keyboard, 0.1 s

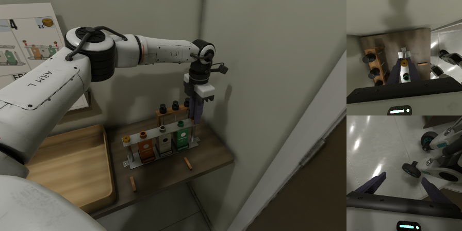R 160 886 -428, -29 94 20, 11 -18 98, 128. L 85 429 495, 0 100 0, 41 0 -91, 25. Base. Head 32 40. Camera 1370, 0 64 77, 100 0 0

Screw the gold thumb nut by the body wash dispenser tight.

L> e11 x25
